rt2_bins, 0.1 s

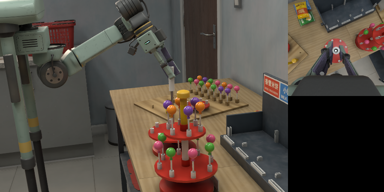R 627 -361 271, 45 -22 -86, -42 -91 1, 17. Base. Camera 358 -1520 544, 14 95 -28, 98 -17 -6

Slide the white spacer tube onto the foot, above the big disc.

0 128 128 117 128 128 128 239 128 128 128
